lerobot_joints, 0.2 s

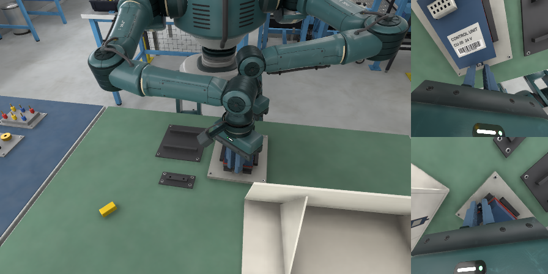R joints 79 13 -87 82 -102 89 118, 479 -9 892, 1 0 -100, -75 -66 -1, 13. L joints 85 23 -97 115 -98 84 -137, 346 37 894, -1 0 -100, -76 -65 0, 17. Torso joints 394. Base. Camera 910 -93 1400, -73 2 -68, 6 100 -3
{"right_j1.pos": 78.5, "right_j2.pos": 13.2, "right_j3.pos": -86.7, "right_j4.pos": 82.2, "right_j5.pos": -101.8, "right_j6.pos": 89.1, "right_j7.pos": 117.8, "right_grip.pos": 12, "left_j1.pos": 84.6, "left_j2.pos": 23.4, "left_j3.pos": -97.4, "left_j4.pos": 115.0, "left_j5.pos": -98.0, "left_j6.pos": 83.7, "left_j7.pos": -137.3, "left_grip.pos": 15, "t1.pos": 393.7, "forward.pos": 0.0, "left.pos": 0.0, "turn_left.pos": 0.0}

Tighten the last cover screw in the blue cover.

{"right_j1.pos": 79.3, "right_j2.pos": 12.9, "right_j3.pos": -87.8, "right_j4.pos": 81.7, "right_j5.pos": -100.9, "right_j6.pos": 88.1, "right_j7.pos": 97.3, "right_grip.pos": 21, "left_j1.pos": 83.5, "left_j2.pos": 23.3, "left_j3.pos": -96.5, "left_j4.pos": 115.4, "left_j5.pos": -99.3, "left_j6.pos": 84.4, "left_j7.pos": -115.7, "left_grip.pos": 21, "t1.pos": 393.7, "forward.pos": -0.1, "left.pos": 0.0, "turn_left.pos": 0.0}
